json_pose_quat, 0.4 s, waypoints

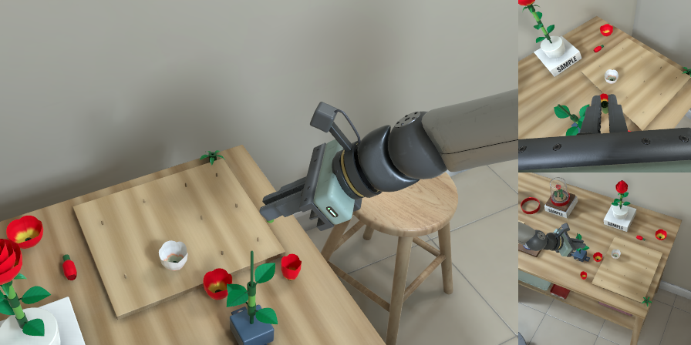R 481 -407 208, 60 -48 -64, -62 -78 0, 9. Base. Camera 764 122 849, -32 -64 -69, -90 44 1
{"arm": {"position": [0.481, -0.407, 0.208], "rotation": [0.138, 0.855, -0.299, 0.401], "gripper": 0.009}, "base": [0.000, 0.000, 0.000]}

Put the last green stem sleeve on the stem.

{"arm": {"position": [0.527, -0.363, 0.237], "rotation": [0.131, 0.860, -0.284, 0.403], "gripper": 0.008}}
